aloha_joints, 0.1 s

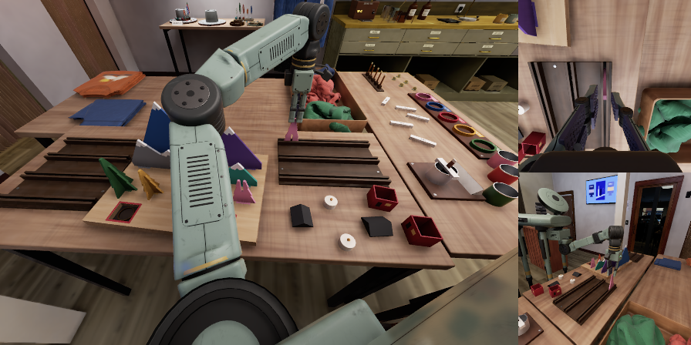R joints 3 113 86 64 71 103 46, 707 -366 981, 0 0 -100, 90 -44 0, 22. Torso joints 579. Base. Camera 230 -31 1308, 63 -27 -73, -39 -92 0
[0.045, 1.964, 1.507, 1.125, 1.236, 1.792, 0.803, 0.18, 0.579, 0.000, 0.000, 0.000]

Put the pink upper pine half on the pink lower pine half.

[0.037, 1.949, 1.515, 1.147, 1.243, 1.773, 0.786, 0.00, 0.579, 0.000, 0.000, 0.000]
